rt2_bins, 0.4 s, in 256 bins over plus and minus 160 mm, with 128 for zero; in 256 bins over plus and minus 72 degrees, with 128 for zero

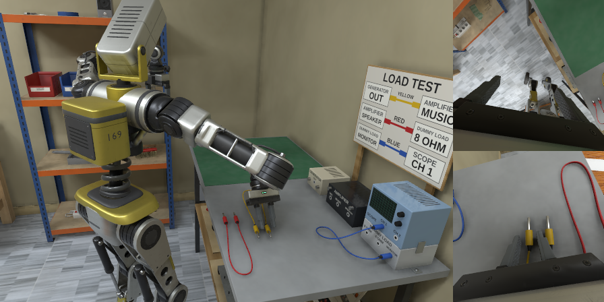R 251 -426 19, -37 -49 -79, -79 61 -1, 32. L 393 248 322, 0 0 -100, 0 -100 0, 110. Base. Camera -534 -800 630, 76 54 -37, 59 -81 3

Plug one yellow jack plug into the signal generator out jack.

0 128 128 126 129 128 128 254 128 128 128 128 128 128 0 128 128 128
